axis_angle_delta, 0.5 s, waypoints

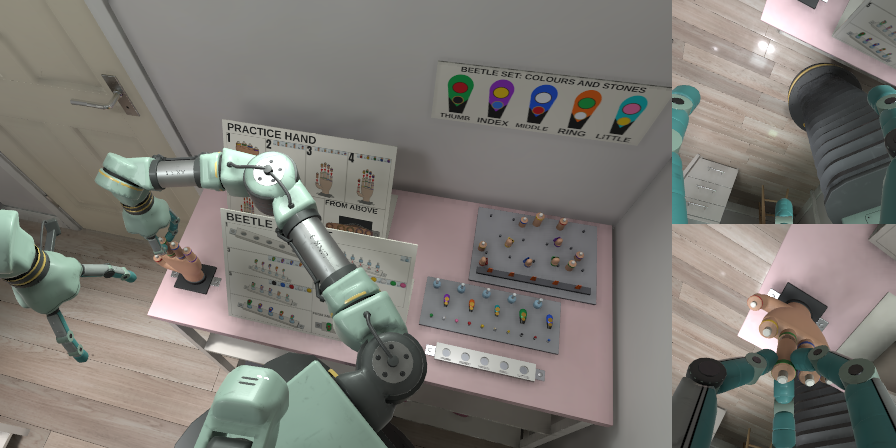R 607 -50 198, 1 9 -100, -80 -59 -6, 13, tips 0 -15 146, 13 7 146, -12 7 145. L 441 101 397, 0 0 -100, 0 -100 0, 142, tips 0 82 147, 71 -41 147, -71 -41 147. Base. Camera -84 -89 1149, 43 -25 -87, -63 -77 -8

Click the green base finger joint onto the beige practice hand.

right position: 0.0 0.0 -1.2; rotation: -0.34 0.94 0.09 0.1; gripper: 1.5; thumb: 0.1 2.4 -1.5; index: -2.9 -1.8 -2.4; middle: 2.7 -1.6 -2.1
left position: 0.0 0.0 0.0
base: 0.0 0.0 0.0
